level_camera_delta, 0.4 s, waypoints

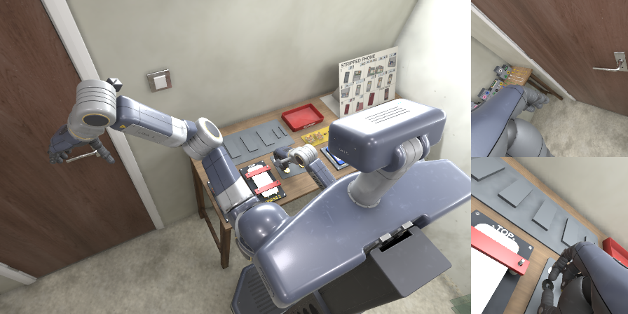R 242 1013 719, 0 100 0, -39 0 92, 5, tips 18 32 106, 18 61 108, 6 44 65, -10 41 58, -22 41 53. L -348 552 407, 0 100 0, 98 0 -18, 96, tips 15 12 123, 21 -106 124, 4 -106 125, -13 -107 122, -28 -104 102. Base. Camera 1919, 3 80 60, 100 -4 0

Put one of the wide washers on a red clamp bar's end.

R451491493500495500495t500504498i501496498r500500500l500500500 L500500501 B500500500
